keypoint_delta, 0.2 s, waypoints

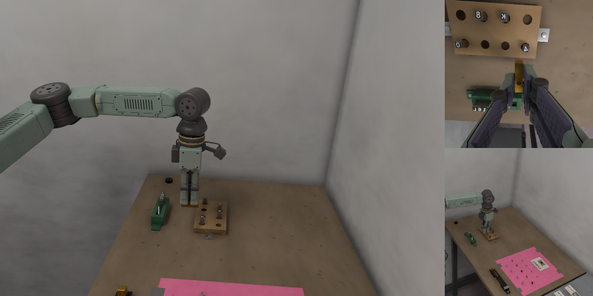R -52 464 842, 0 100 1, 3 1 -100, 11. Base. Camera 1355, 3 36 93, 100 -7 0

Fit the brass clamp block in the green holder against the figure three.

R461500511485500482511500514 B500500500
